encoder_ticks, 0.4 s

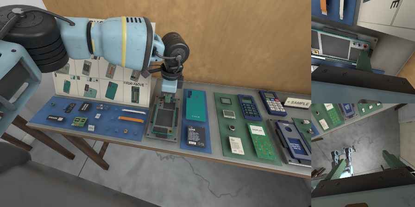R joints 63 131 -5 124 136 -93 22, 284 -408 286, 0 0 -100, 0 -100 0, 110. L joints 132 17 -107 83 -80 78 -20, 561 71 29, 0 1 -100, 99 12 0, 0. Torso joints 323. Base. Head 16 50. Camera 213 21 416, 62 18 -76, 28 -96 0
2761,3540,1996,3458,3598,990,2300,110,3550,2245,834,2994,1143,2938,1820,0,323,0,0,2048,2230,2616

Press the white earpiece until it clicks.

2760,3540,1996,3457,3599,989,2300,110,3549,2244,838,2990,1148,2943,1816,0,323,0,0,2048,2230,2617
